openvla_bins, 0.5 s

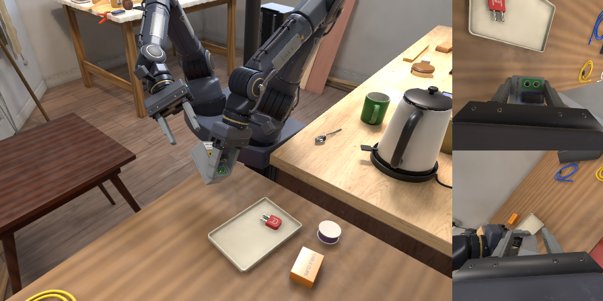R -101 -42 774, 43 84 -33, -86 49 15, 57. L -15 51 812, -29 93 22, -57 2 -82, 60. Camera 641, 0 -80 -60

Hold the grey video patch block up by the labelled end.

130 132 127 129 127 128 131 125 131 112 154 64 121 116
